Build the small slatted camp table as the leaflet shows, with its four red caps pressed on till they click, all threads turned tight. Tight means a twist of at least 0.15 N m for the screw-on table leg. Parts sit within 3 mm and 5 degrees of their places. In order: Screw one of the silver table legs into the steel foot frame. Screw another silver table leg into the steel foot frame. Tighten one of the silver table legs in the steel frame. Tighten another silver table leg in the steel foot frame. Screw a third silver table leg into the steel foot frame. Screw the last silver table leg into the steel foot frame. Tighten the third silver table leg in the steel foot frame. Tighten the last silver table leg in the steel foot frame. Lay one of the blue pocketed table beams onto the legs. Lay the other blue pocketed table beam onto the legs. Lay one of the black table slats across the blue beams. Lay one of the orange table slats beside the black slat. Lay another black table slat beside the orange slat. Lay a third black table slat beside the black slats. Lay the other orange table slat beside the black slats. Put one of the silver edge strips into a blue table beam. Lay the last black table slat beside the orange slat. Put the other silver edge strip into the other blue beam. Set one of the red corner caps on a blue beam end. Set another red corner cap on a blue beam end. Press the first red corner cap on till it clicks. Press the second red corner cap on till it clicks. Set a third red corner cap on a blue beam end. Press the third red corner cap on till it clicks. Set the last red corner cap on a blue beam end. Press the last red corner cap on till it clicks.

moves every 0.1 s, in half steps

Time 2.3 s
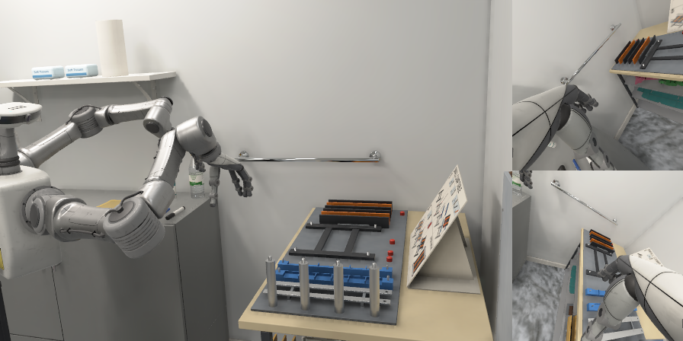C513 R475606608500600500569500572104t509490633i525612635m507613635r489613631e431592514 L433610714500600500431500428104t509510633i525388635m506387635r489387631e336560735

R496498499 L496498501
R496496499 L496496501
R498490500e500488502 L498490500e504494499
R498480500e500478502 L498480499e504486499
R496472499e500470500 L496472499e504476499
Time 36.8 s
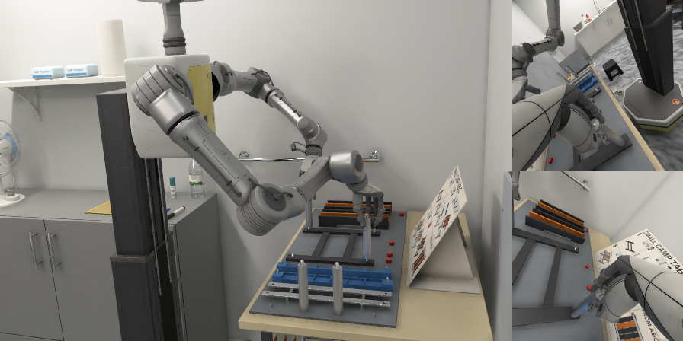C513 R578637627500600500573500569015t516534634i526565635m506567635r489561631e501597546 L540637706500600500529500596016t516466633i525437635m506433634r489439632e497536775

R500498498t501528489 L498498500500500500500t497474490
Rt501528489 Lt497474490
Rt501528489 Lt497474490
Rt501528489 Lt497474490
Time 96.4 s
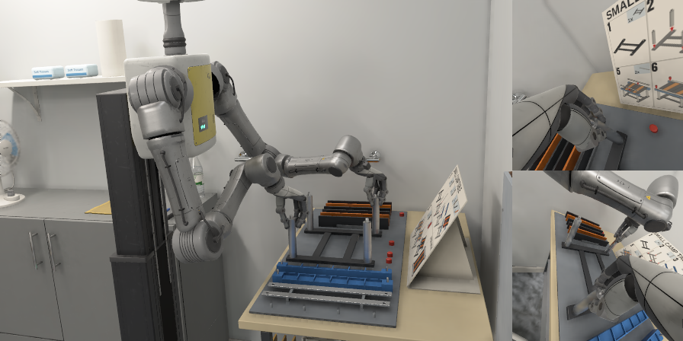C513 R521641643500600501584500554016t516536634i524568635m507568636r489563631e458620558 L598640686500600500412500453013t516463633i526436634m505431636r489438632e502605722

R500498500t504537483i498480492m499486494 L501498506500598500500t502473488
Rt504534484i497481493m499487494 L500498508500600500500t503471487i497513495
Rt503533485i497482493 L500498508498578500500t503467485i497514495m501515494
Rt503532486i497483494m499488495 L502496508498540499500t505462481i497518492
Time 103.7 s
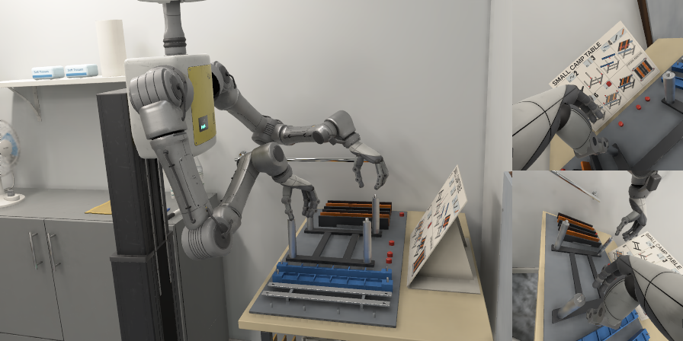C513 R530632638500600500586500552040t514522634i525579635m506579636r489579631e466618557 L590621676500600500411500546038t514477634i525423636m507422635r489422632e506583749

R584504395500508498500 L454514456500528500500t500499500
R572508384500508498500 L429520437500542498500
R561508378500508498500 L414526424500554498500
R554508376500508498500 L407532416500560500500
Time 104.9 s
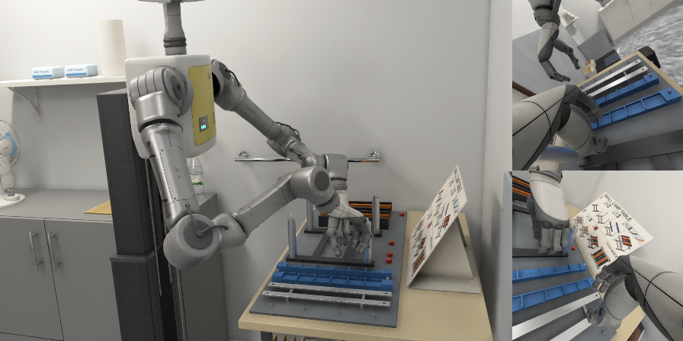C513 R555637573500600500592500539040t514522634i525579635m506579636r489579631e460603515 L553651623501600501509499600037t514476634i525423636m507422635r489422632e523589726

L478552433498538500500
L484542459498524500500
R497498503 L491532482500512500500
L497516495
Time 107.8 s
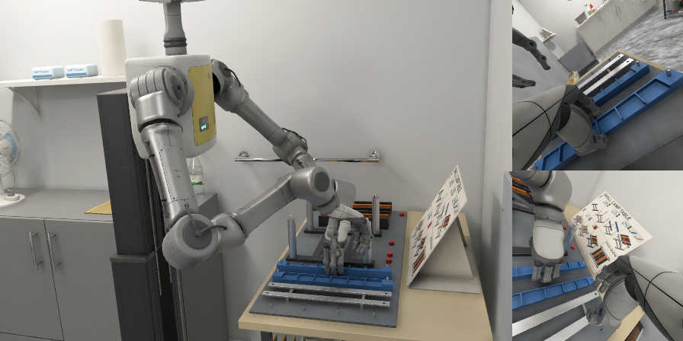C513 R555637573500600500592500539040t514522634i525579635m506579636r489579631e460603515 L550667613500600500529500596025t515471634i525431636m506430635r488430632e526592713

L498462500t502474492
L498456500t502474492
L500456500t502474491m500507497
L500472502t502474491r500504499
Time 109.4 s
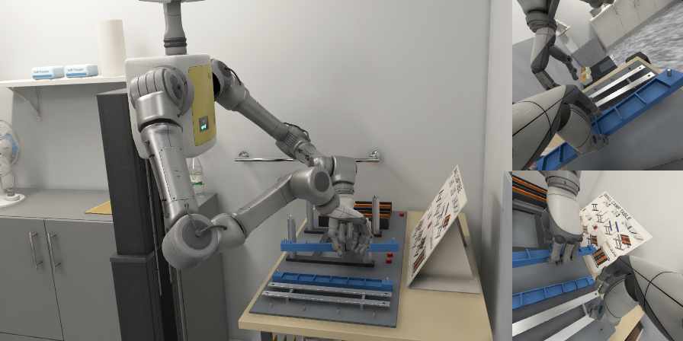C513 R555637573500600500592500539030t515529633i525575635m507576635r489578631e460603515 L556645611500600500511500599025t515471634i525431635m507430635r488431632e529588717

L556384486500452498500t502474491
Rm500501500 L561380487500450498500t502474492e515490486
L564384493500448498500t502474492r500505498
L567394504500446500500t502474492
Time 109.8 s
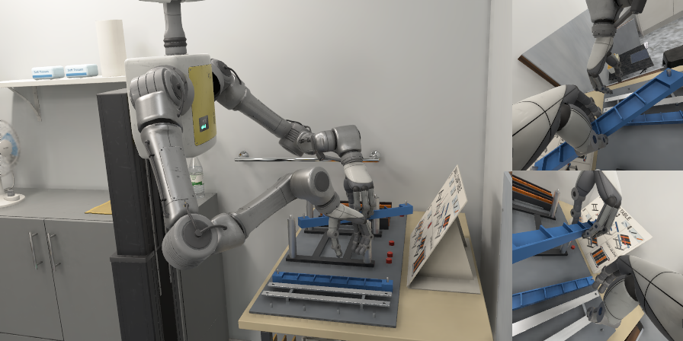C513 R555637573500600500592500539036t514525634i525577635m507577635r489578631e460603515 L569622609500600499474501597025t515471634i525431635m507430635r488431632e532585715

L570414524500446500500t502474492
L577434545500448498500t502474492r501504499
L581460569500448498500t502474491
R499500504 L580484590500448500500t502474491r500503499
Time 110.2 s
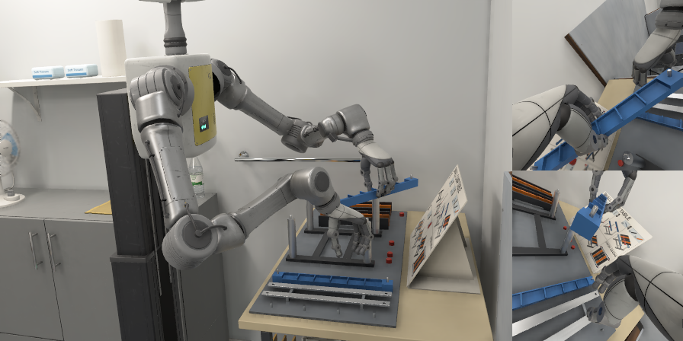C513 R555637573500600500592500539036t514525634i525577635m507577635r489578631e460603515 L586610620500600499440501580025t515471634i525431635m507430635r489431632e534583716

R495508512500490498500 L567504605500446500500t502474492r500504499
R489516523500476498500 L545518610501448498500t502474492
R483528533500462500500 L513534614501448498500t502474492
R481536542500452500500 L486546611501450498500t502474492
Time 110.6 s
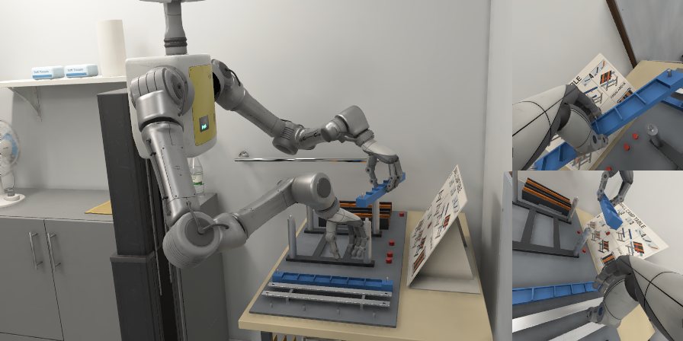C513 R553642578500600500583500556036t514525634i525577635m507577635r489578631e461601513 L594615643501600499414501552025t515471634i525431635m507430635r489430632e526586726

R481542548500448500500 L472552597502456500500t502474492
R479544550500444500500 L471552577502466500500t502474492
R477546551500442502500 L481550548502480500500t502474492
R479546548500444502500 L489542521502490500500t502474492
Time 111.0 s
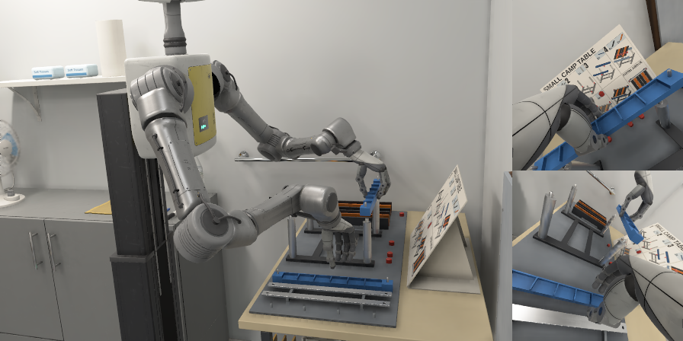C513 R549651588500600499554501584036t514525634i525577635m507577635r489578631e468597511 L589625656502600499405502533025t515472634i525431635m507430635r489431632e512593734

R482542544502450501500 L495524505t502474492
R484540537502460500500 Lt502474492
R488536526502474500500 Lt502474492
R491530514500486500500 Lt502474492
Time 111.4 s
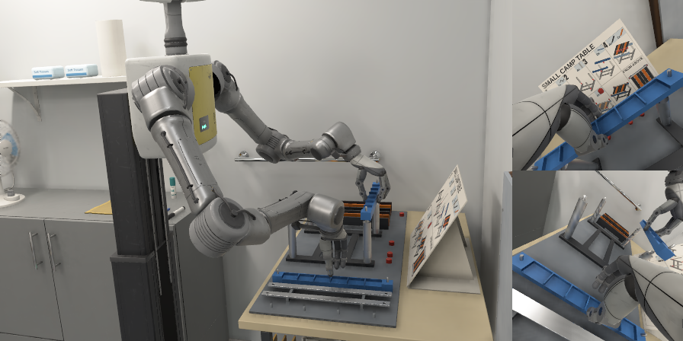C513 R546660595500600500531500595036t514525634i525577635m507577635r489578631e476594513 L589627657502600500405502532025t515472634i525431635m507430635r489431632e510594733

R495516503500494500500 Lt502474492
R498504500 Lt502474492
Lt502474492
R498498500 Lt502474492
Lt502474492
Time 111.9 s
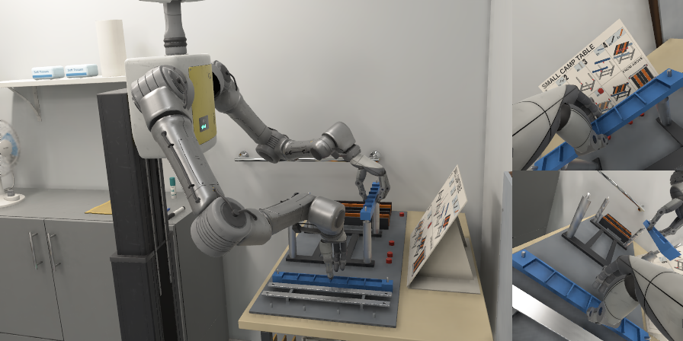C513 R546661595500600499530500596036t514525634i525577635m507577635r489578631e477594513 L589627657502600500405501532025t515472634i525431635m507430635r489431632e510594733

Lt502474492
Lt502474492
Lt502474492
Lt502474492
Lt502474492
Lt502474492
L496496499t502474492
Lt502474492
Lt502474492
Lt502474492i498515495
Lt502474492
L498500499t502474492
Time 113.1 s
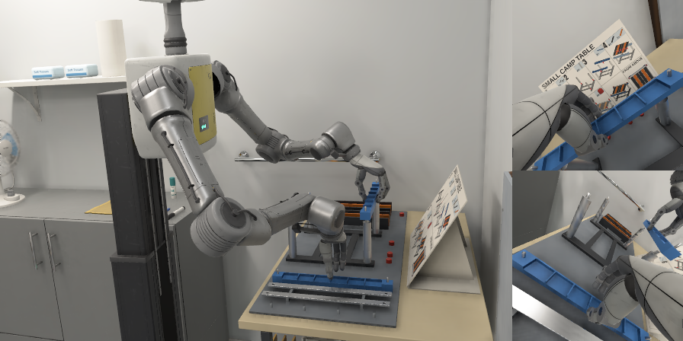C513 R546661595500600499530500595036t514525634i525577635m507577635r489578631e477595513 L589627657502600500405501532025t515472634i525431635m507430635r489431632e510594733

L497504497t502474492
L495506497t502474492
Lt502474492
L498502499t502474492
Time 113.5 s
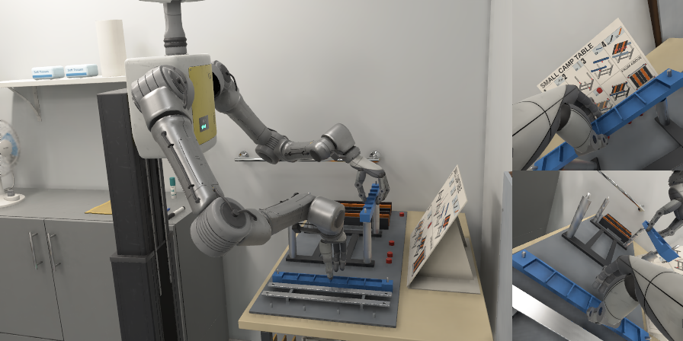C513 R546661595500600499530500595036t514525634i525577635m507577635r489578631e477595513 L589629656502600500405501532025t515472634i525431635m507430635r489431632e510595733

L498506499t502474492
L498508499t502474492
L498508500t502474492
L498508500t502474492
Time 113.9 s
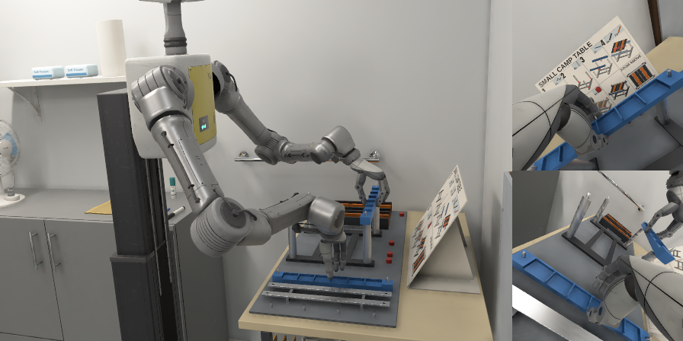C513 R546661595500600499530500595036t514525634i525577635m507577635r489578631e477595513 L589631656502600500405501532025t515472634i525431635m507430635r489431632e509595733

L498510500t502474492
L498506500t502474492
Lt502474492
L496498499t502474492
Lt502474492
Lt502474492
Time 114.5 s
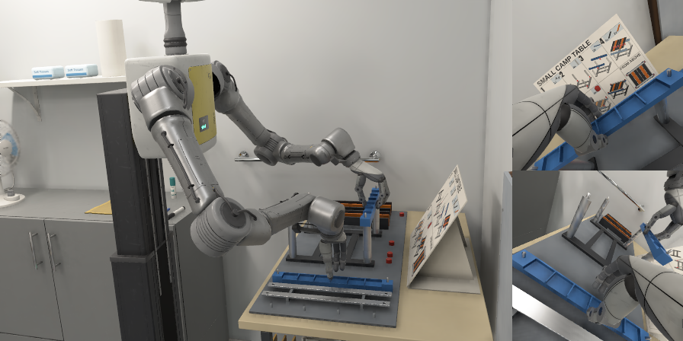C513 R546661595500600499530500595036t514525634i525577635m507577635r489578631e477595513 L589632656502600500405502532025t515472634i525431635m507431635r489431632e508596732

R498508500t500503500i500497500m500496500r500496500 L498500500t501486497i499508498m500503499r500502499
R498524499t501504500i500496500m500495500r500495500 Lt500501500i500501500m500501500r500500501
R498532499t501504500i500496500m500495500r500495500 L498502500i500499500m500499500r500499500
R500530498t501503500i500496500m500495500r500495500 Lm500499500r500499500
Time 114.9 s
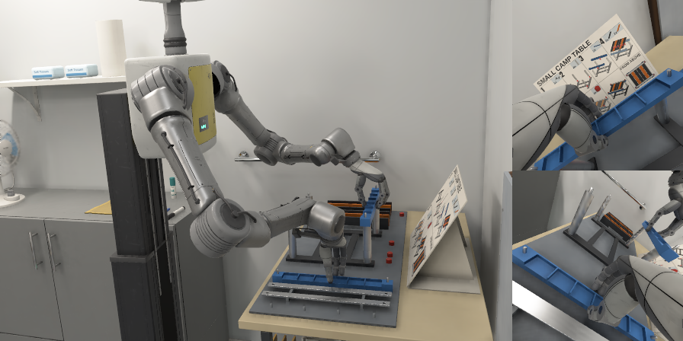C513 R546664595500600499530501595029t515528634i525574635m507573635r489574631e477596515 L589632656502600500405502532027t515473634i525430636m507430636r489430632e508596732

R498520500t500499500i500496500m500495500r500495500 Lt500500499i500499500m500498500r500499499
R498508500500500500500i500496500m500500499r500495500 Li500499500r500498500
Rt500506499i499499499m500499499r500499500 L498484500t499504500i500495500m500495500r500495500
R498500499t502518496i499495498m500498499r500499500 L498458500t499505500i500492499m500494499r500493500
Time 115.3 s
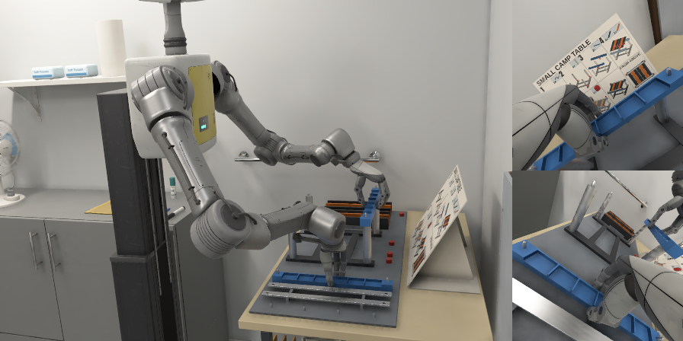C513 R546668595500600500530500596028t514526634i525570635m507571635r489569632e477596516 L589633656501600500405501532030t515474634i525428636m507428636r489428632e508596732

Rt503527492i499491497m500493498r500497499 L504434516t500503501i500494500m500495500
Rt502526492i499488497 L513422544t500499500i500498500
Rt502525492m499492497r500495498 L522416573e520440557
Rt502524492i499487496 L526416590
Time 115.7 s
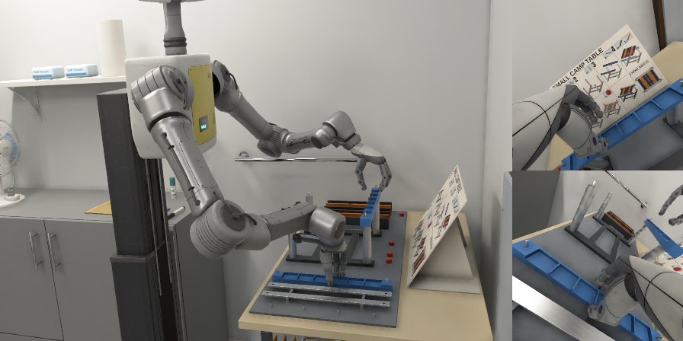C513 R546668595500600500530500596025t515530634i525570635m507571635r489570632e477596515 L591619662502600500405502532039t514477634i525422636m507422636r489422631e512588740

Rt502525492r500496499 L528418598
Rt502525492r500497499 L529418600
Rt502525492 L526424590500500502500
Rt502525492 L522434575
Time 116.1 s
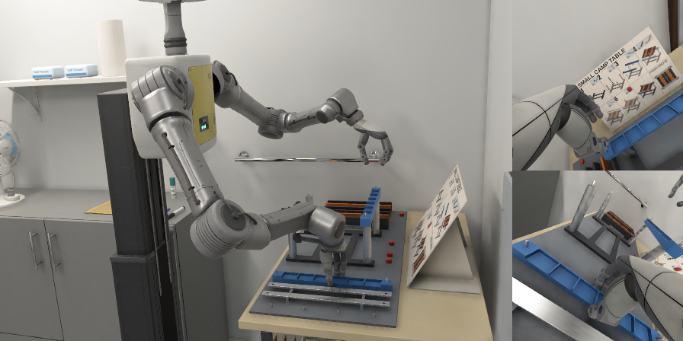C513 R546668595500600500530500595024t515529634i525570635m506570635r489570631e477596515 L597601685501600500405501532038t514476634i525423635m507422636r489422631e512574753

Rt502525492 L516448558
Rt502525492 L510462543
Rt502525492 L506476525
Rt502525492
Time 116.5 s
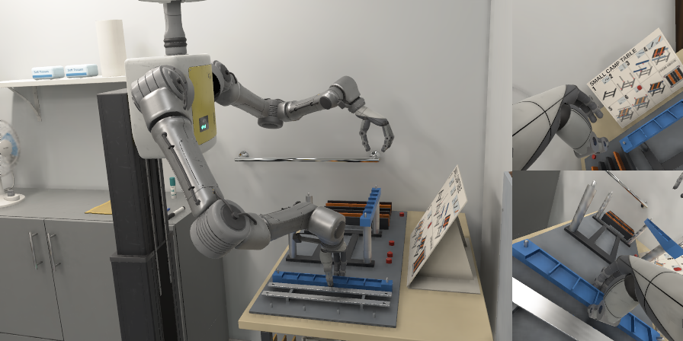C513 R546668595500600500530500595024t515529634i525570635m506570635r489570631e477596515 L600593694501600500405501532038t514476634i525423635m507422636r489422631e511566758

Rt502525492
Rt502525492
Rt502525492i498488497
Rt502525492
Rt502525492
R498500499t502525492
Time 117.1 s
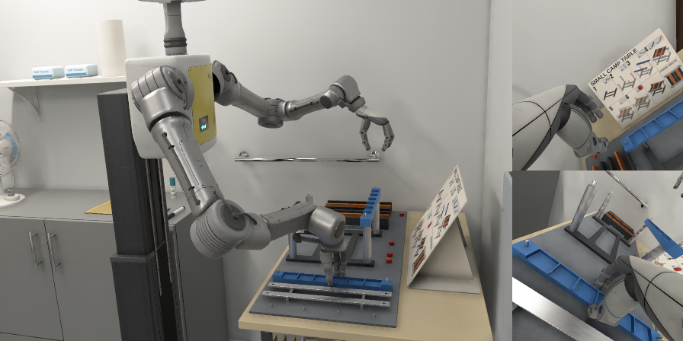C513 R546668595500600500530500596024t515529634i525570635m506570635r489570631e477596515 L601593695501600500405501532038t514476634i525423636m507422636r489422631e511566758

Rt501525492i499488496
Rt501525492
Rt501525492
Rt501525492
Rt501525492 Le502494501
Rt501525492 L498496499e504460517
R498500499t501525492 Le508424531
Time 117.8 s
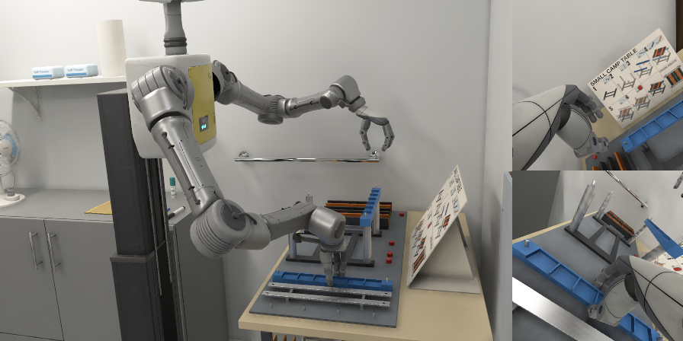C513 R546668595500600500530500595024t515529634i525570635m506570635r489570631e477596515 L601592694501600500405501532038t514476634i525423636m507422636r489422631e511563760

Rt501525492 Le510406533
Rt501525492 Le511406526
Rt501525492 Le513410518
Rt501525492 Le511418512
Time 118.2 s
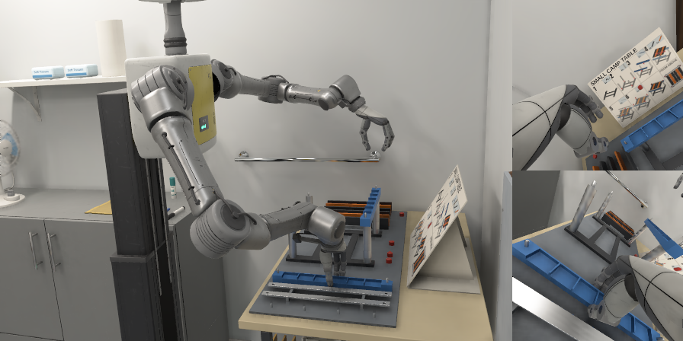C513 R546668595500600499530500595024t515529634i525570635m506570635r489570631e477596515 L601593694501600501405501532038t514476634i525423635m507422636r489422631e513543766

Rt501525492 Le514420505
Rt501525492 Le513428501
Rt501525492 Le514436497
Rt501525492 Le511440495
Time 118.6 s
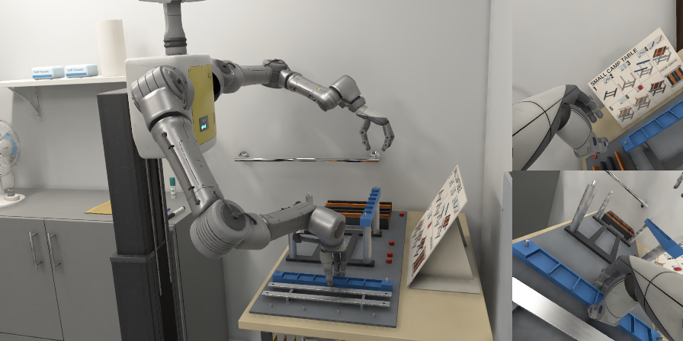C513 R546668595500600499530500595024t515529634i525570635m506570635r489570631e477596515 L601592695501600500405501532038t514476634i525423636m507422636r489422631e515528766

Rt500525492e502500501 Le513448493
Rt500525492 L498498499
Rt500525492
Rt500525492
Rt500525492
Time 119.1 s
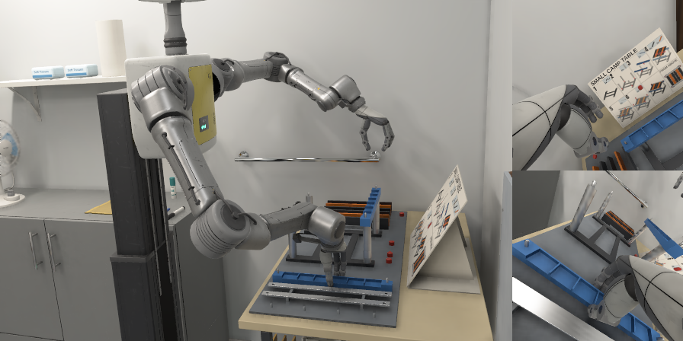C513 R546668595500600500530500595024t515529634i525570635m506570635r489570631e477596515 L601593695501600500405501532038t514476634i525423635m507422636r489422631e516521766

Rt500525492
R497498497t500525492
R497492497t500525492
R500484498502500500500t500525492m500492497
R500470498t500525492
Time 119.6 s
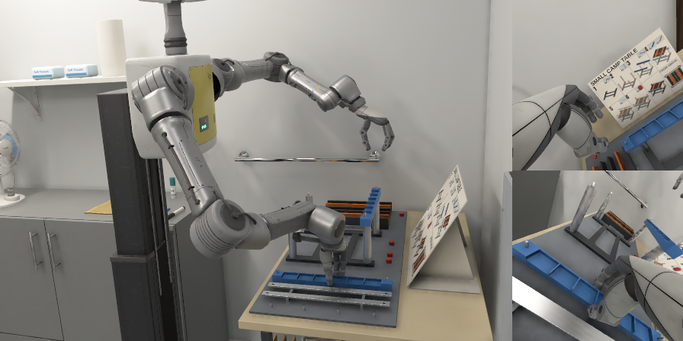C513 R546667595500600500530500595024t515529634i525570635m506570635r489570631e477596515 L601593695501600500405501532038t514476634i525423635m507422636r489422631e516521766

R498460499t500525492
R498456499t500525492
R498460500t500525492
R500474500t500525492
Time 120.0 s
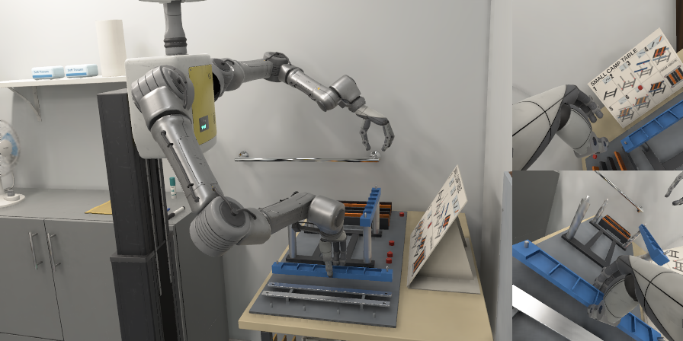C513 R546660595500600500530500595024t515529634i525570635m506570635r489570631e477594512 L601592695501600500405501532038t514476634i525423636m507422636r489422631e516521766

R498490499t500525492
Rt500525492
Rt499525492
Rt499525492
Rt499525492
Rt499525492
Rt499525492
R498488499500498500500t499525492
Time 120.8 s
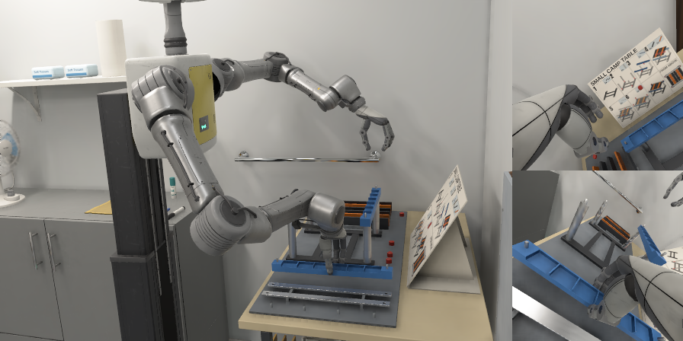C513 R546658595500600500530500595024t515529634i525570635m506570635r489570631e477593512 L601593695501600500405501532038t514476634i525423635m507422636r489422631e516521766

R498464499500490500500t499525492
R500434498500478500500t499525492m500492497
R500404498500468500500t499525492
R498382500500460500500t499525492
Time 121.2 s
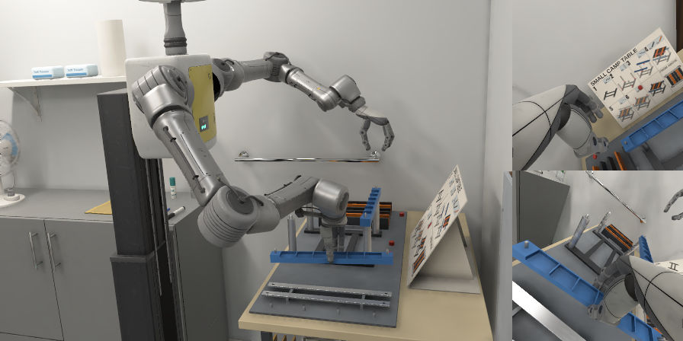C513 R546646595501600500516500599024t515529634i525570635m506570635r489570631e484586508 L601593695501600500405501532038t514476634i525423635m507422636r489422631e516521766

R499370502500456502500t499525492
R496366509499452502500t499525492
R494376524499450502500t499525492
R489396548500448502500t499525492
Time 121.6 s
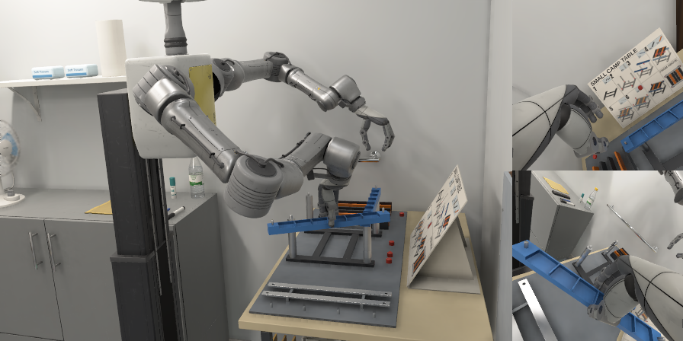C513 R546620597500600499483501599024t515529634i525570635m506570635r489570631e498569505 L601593694501600500405501532038t514476634i525423635m507422636r489422631e516521766

R484424578500446502500t499525492
R480450604500448502500t499525492
R476474623499450502500t499525492
R474490632498452500500t499525492
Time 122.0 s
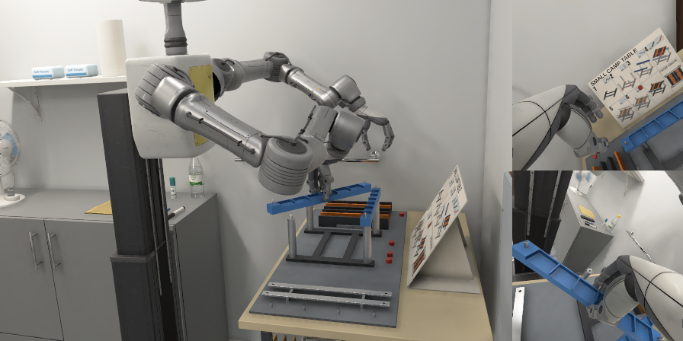C513 R543610614500600500452500588024t515529634i525570635m506570635r489570631e516564522 L601593694501600500405501532038t514476634i525423635m507422636r489422631e516521766

R473498634500452500500t499525492
R471502633502454500500t498525492
R472508628502454500500t498525492
R473518626500454500500t498525492 L495496497
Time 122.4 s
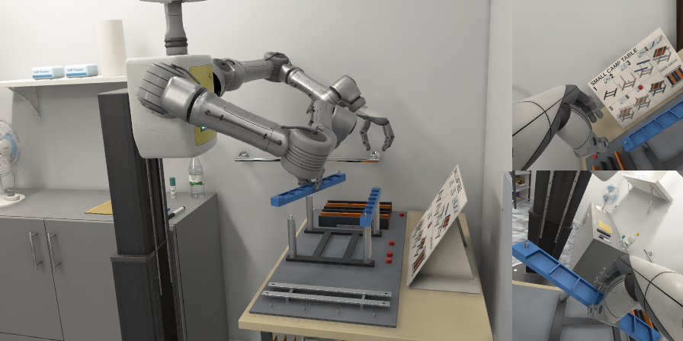C513 R537611645500600499422500563024t515529634i525570635m506570635r489570631e528563552 L601593695501600500405501532038t514476634i525423635m507422636r489422631e516521766

R473532624500454500500t498525492
R475544617502456500500t498525492e503492656
R478548596502462500500t498525492e498476634 Le505496497
R484546568501472498500t498525492e499466605
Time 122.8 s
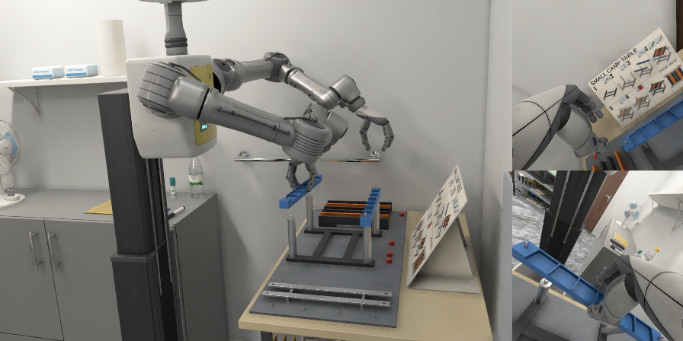C513 R532620670499600498407499536024t515529634i525570635m506570635r489570631e529561583 L601593695501600500405501532038t514476634i525423635m507422636r489422631e516521766

R490540535501484498500t498525492e500470566
R497532513t498525492e498480535
R500516500t498525492e499490515
Rt498525492
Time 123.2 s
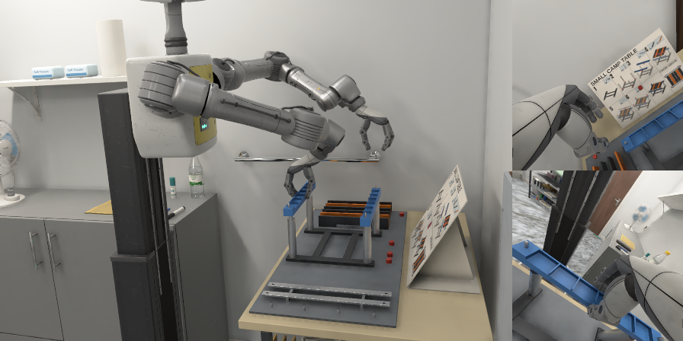C513 R532627675499600498404500529024t515529634i525570635m506570635r489570631e529556592 L601592694501600500405501532038t514476634i525423635m507422636r489422631e516520766

Rt498525492
Rt498525492
Rt498525492
Rt498525492
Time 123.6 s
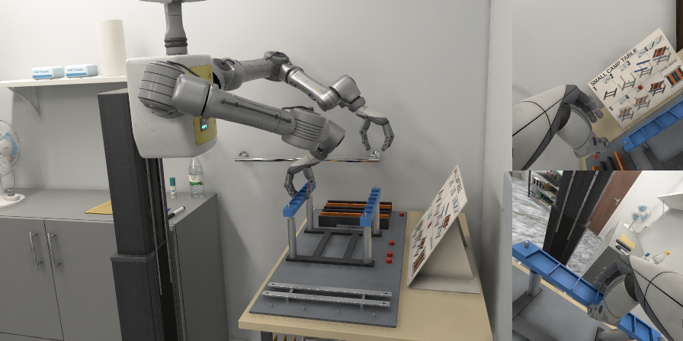C513 R532627675500600499404500529024t515529634i525570635m506570635r489570631e529557592 L601592695501600500405501532038t514476634i525423635m507422636r489422631e516520766

Rt498525492
Rt498525492
Rt498525492
Rt498525492
Rt498525492
Rt498525492
Rt498525492
R495496497t498525492
Rt497525492
Rt497525492
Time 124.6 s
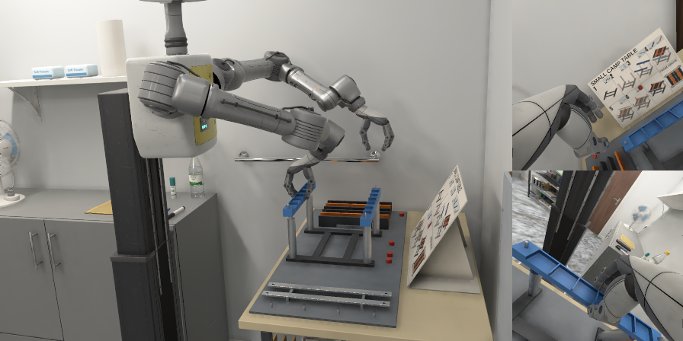C513 R532627675500600499404500529024t515529634i525570635m506570635r489570631e530557592 L601592695501600500405501532038t514476634i525423636m507422636r489422631e516520766

R498496499t497525492
Rt497525492
R496500499t497525492
R495504497t497525492e500494508
R495506497t497525492e502486510
Rt497525492e504484509
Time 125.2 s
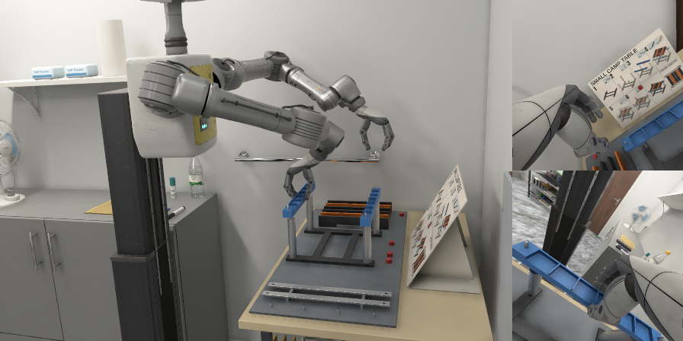C513 R531628675500600499404500529024t515529634i525570635m506570635r489570631e530555592 L601592695501600500405501532038t514476634i525423636m507422636r489422631e516520766

R498502499t497525492
R497506497t497525492
R495508497t497525492i499489497
R496508499t497525492
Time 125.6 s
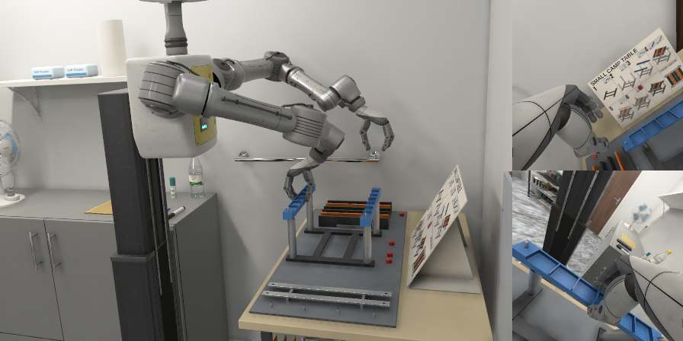C513 R531629675500600499404500529024t515529634i525570635m506570635r489570631e530555593 L601592695501600500405501532038t514476634i525423635m507422636r489422631e516520766

R498510499t497525492
R497510497t497524492
Rt497524492
R498500499t497524492
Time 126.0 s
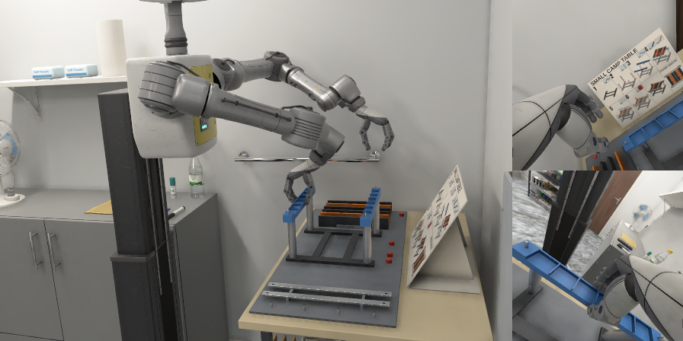C513 R531632675500600499404500529025t515529634i525570635m506570635r489570631e529556593 L601592695501600500405501532038t514476634i525423635m507422636r489422631e516520766

Rt497524492
Rt497524492
Rt497522493i499490497r500497499 Li500501500m500501500r500501500
Rt498510498i499495499m500497499r500499500 Lt501496500i500505500m500505500r500505500
R497500497t500499500i500501500m500501500r500501500 Lt501493501i500508500m500508500r500508500
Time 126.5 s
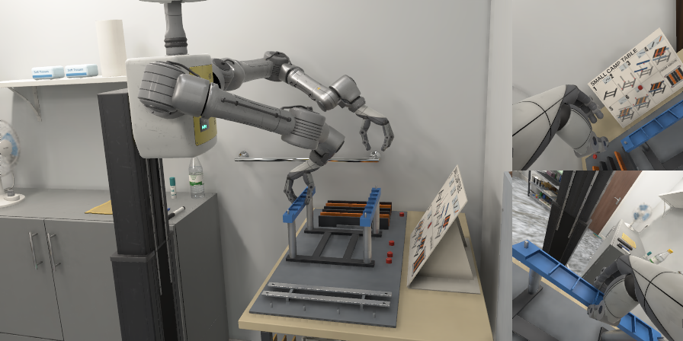C513 R531632675500600499404500529025t515529634i525571635m507571635r489570631e529556593 L601592695501600500405501532033t515474634i525426636m507425636r489425632e516520766

Lt502490501i500505500m500506500r500505500
Ri500501500m500501500r500501500 Lt501496500i500506500m500506500r500506500
R498500499t500500499i500501500m500501500r500501500 Lt501496500
Rt500499500i500502500m500502500r500502500 Lt500495498i499504499m500503499
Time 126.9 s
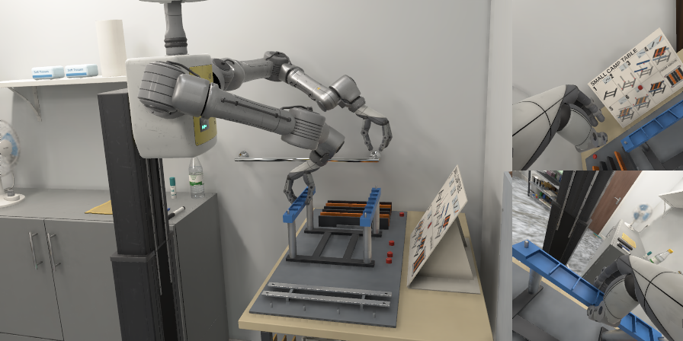C513 R531632675500600499404500529029t515527634i525572635m507572635r488572631e529557593 L601592695501600500405501532018t516467634i525433636m507432636r489432632e516520766

R496482491500502500500t499495500i500506500m500506500r500507500 Lt500501500i500501500
R497460480500506500500t499491500i500509500m500509500r500510500e516476473 Lt500501500
R502450448499518502500t498490500i500511500m500511500r500512500e524472430 L492510502500488500500t500501500
R502458409497534505500t498490500i500511500m500511500r500511500e524480381 L487530505500474498500t500499500
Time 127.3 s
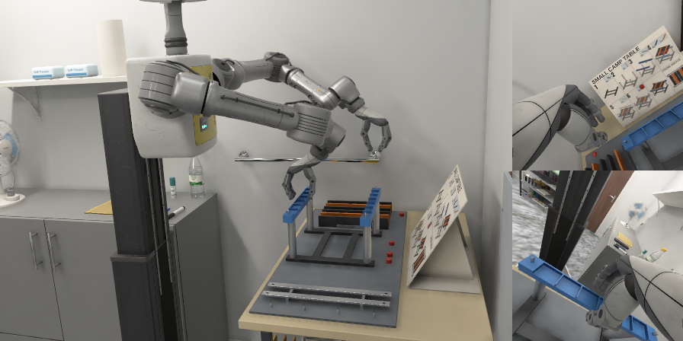C513 R532625668499600498407500538049t513518634i525583635m507583635r488584631e532553585 L600594696501600500404501526017t516466634i525433636m507433635r489432632e516521766

R504464382498546507500e516484346 L480554511500460500500m500500501
R505466369498550507500e503480337 L475570516500446500500
R506472365498552507500 L472582521500436500500
R506486363496554509500 L469590524500432500500
